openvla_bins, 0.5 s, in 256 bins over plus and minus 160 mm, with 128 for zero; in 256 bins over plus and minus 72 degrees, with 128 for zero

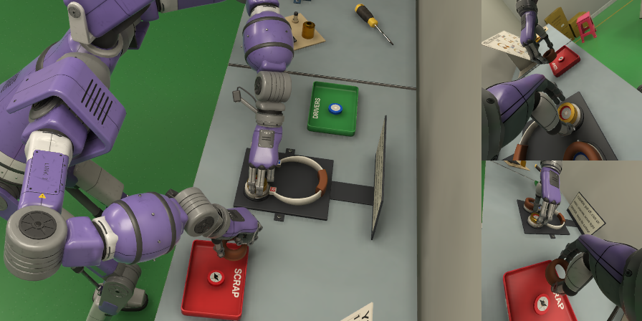R -15 176 1469, -4 68 73, 82 -40 42, 48, tips 14 15 124, 24 78 125, 6 79 125, -10 43 56. L 40 42 1640, -2 68 73, 12 -72 68, 52, tips 15 -13 125, 23 -80 125, 6 -80 126, -10 -40 66. Base. Camera 1274, 3 -68 -73

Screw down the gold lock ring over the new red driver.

128 128 128 128 128 128 89 129 127 129 128 128 128 128 128 128 128 128 128 127 128 128 130 94 93 137 128 128 128 128 128 128 128 128 128 128 128 128 128 128 128
